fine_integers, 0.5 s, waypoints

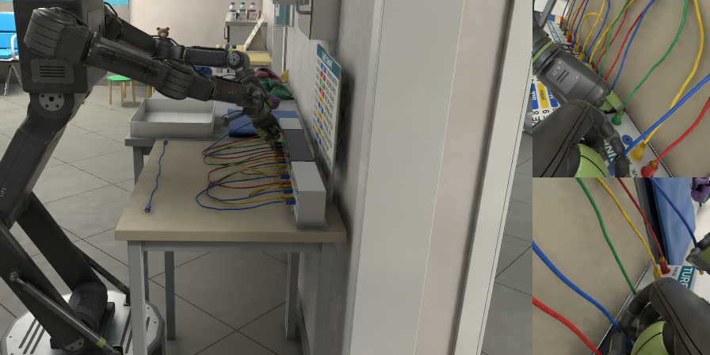R 616 134 33, 57 -17 -80, 0 98 -21, 0, tips 20 36 106, 19 54 106, 7 45 63, -10 43 56, -22 41 51. L 590 269 94, 56 17 -81, 0 98 21, 0, tips 17 -36 106, 19 -54 108, 7 -44 67, -10 -42 60, -21 -41 54. Base. Camera 464 -1668 597, 6 94 -34, 100 -6 3
61604,13398,3272,-864,25215,-2698,0,2013,3607,10565,1900,5424,10627,685,4482,6289,-986,4275,5621,-2219,4125,5119,59046,26881,9392,810,25297,2640,0,1732,-3593,10643,1872,-5448,10805,665,-4356,6682,-982,-4188,5958,-2121,-4065,5406,0,0,0

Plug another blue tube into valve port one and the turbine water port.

61195,13159,3290,-705,25045,-2774,0,1870,4456,10217,1995,4700,10388,681,4484,6279,-991,4302,5637,-2164,4129,5184,59412,26876,9134,811,25331,2633,0,1744,-3799,10535,1875,-5245,10682,662,-4364,6705,-990,-4185,5952,-2080,-4069,5420,101,0,-14
